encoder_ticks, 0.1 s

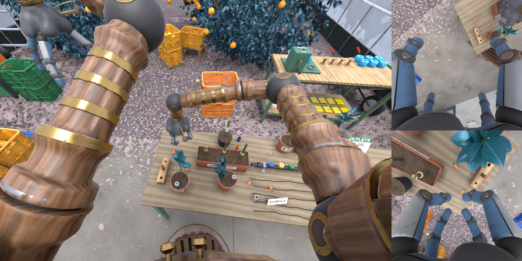R joints 21 82 -107 98 77 -73 20, 639 16 323, 3 1 -100, 51 86 2, 43, tips 0 -31 179, 32 0 179, 0 32 179, -32 0 179. L joints -31 109 81 86 -109 -100 32, 720 379 755, 0 0 -100, 0 -100 0, 195, tips 0 110 179, 110 0 179, 0 -110 179, -110 0 179. Torso joints 674. Base. Camera 115 -10 1061, 61 -8 -79, -13 -99 0
2292,2982,829,3159,2927,1212,2278,43,0,-31,179,32,0,179,0,32,179,-32,0,179,1693,3294,2969,3021,810,912,2417,195,0,110,179,110,0,179,0,-110,179,-110,0,179,674,0,0,2048

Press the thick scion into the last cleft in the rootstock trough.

2224,2957,842,3100,2925,1210,2362,44,0,-32,178,32,0,179,0,32,179,-32,0,179,1693,3294,2969,3020,809,911,2418,195,0,110,179,110,0,179,0,-110,179,-110,0,179,674,0,0,2048
